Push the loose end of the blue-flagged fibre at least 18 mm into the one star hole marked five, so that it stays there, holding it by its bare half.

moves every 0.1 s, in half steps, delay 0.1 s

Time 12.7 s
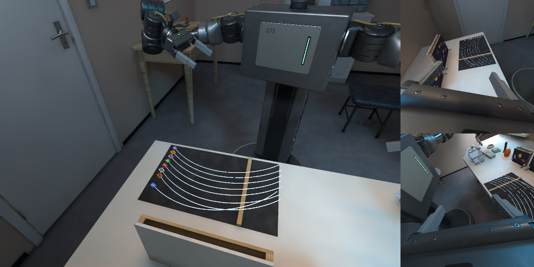C539 R501566436578547459452504412110e439569518 L594577324411541522540543581110e697560359

hold
B504500506
B513500520
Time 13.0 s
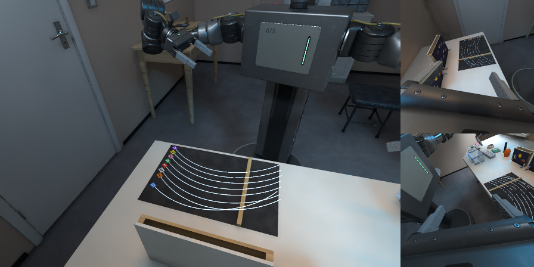C539 R501566436578547459452504412110e439569518 L594577324411541522540543581110e697560359

B526501539
L502504493 B536502554
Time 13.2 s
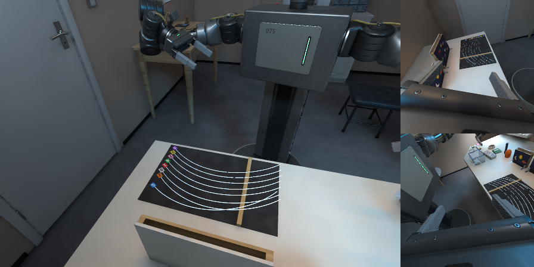C539 R501565431580547462455504411110e438569513 L598576322411541519537543582110e698560359

R500502490 B542502561
B542502561
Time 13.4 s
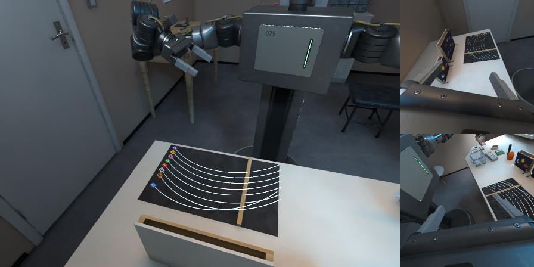C539 R501566415583547469463504407110e433569495 L608577315409541512530543585110e704560361

L501500502 B536502552
B527501540
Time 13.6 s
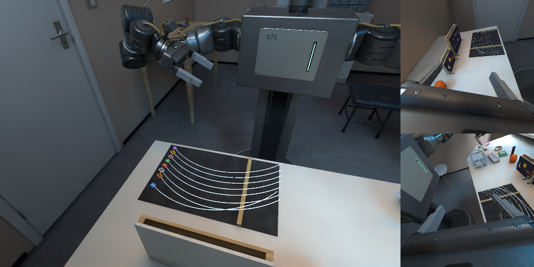C539 R503566399585547476471505404110e428569472 L618577309409541504523542588110e710560364

B514500520
L497498504
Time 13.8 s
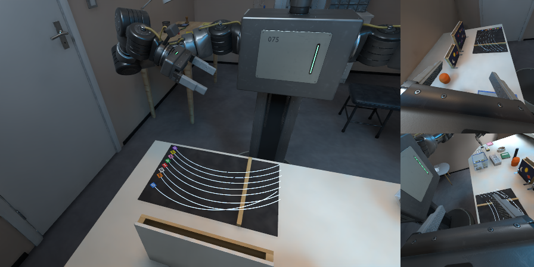C539 R505566390586547481476505403110e426569456 L625577306409540499518542589110e715560366

R498498510 L494496505
L497496504
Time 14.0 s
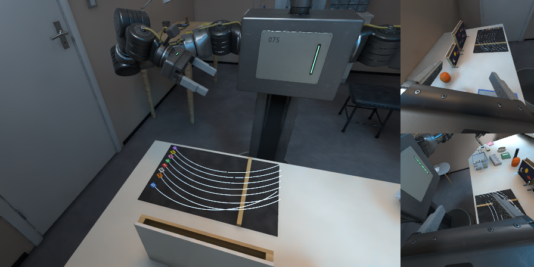C539 R505566390586547481476504403110e426569454 L624577306409540499518542589110e715560366

hold
hold
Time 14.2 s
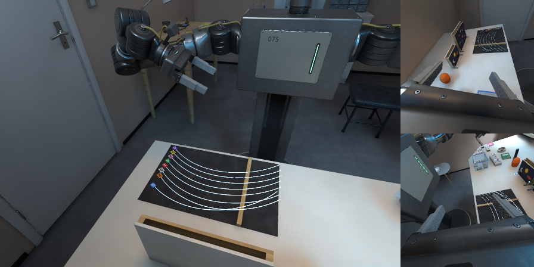C539 R505566391586547480476504403110e425569455 L624577307409541499518543589110e715560366

L500500500
hold
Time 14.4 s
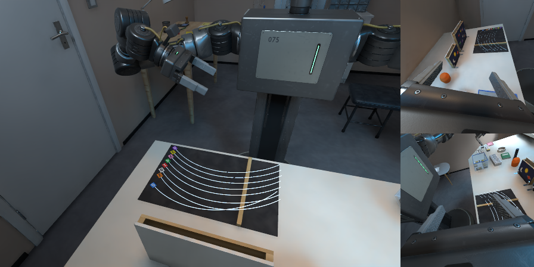C539 R505566391586547481476504403110e425569455 L624577306409541499518542589110e715560366

hold
hold
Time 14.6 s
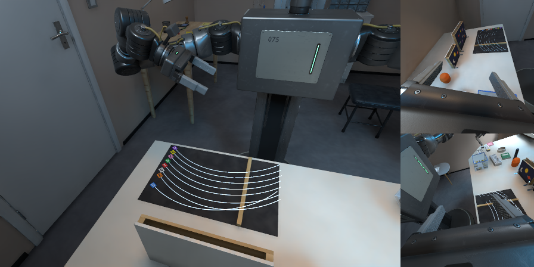C539 R505566391586547481476504403110e425569454 L624577307409541499518543589110e715560366

hold
R508512485499494503460
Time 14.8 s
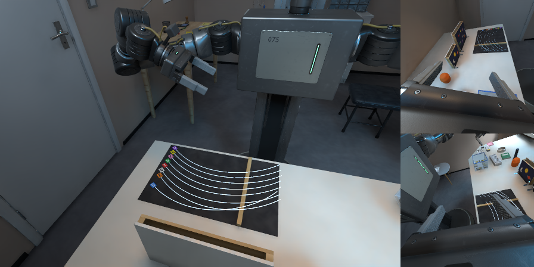C539 R505566391586547481476504403110e425569455 L624577306409541499518542589110e715560366

R515526468499488503460
R525542444500480504460e517496424
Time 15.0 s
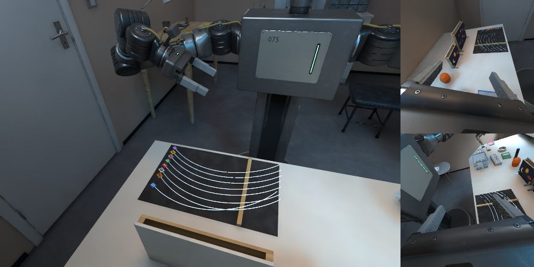C539 R506567390586548482478504403110e426569453 L624577307409541499518543589110e715560366

R533552432498476505500e520484411
R534558426497474508460e524470407
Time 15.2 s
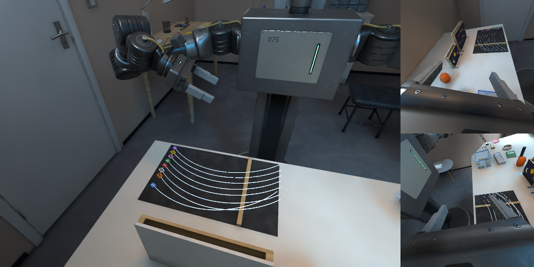C539 R509572384587548489485504401089e427570446 L624577307409541499518542589110e715560366

R534558426497474508460e531464406
R532558425497474508473e537458405
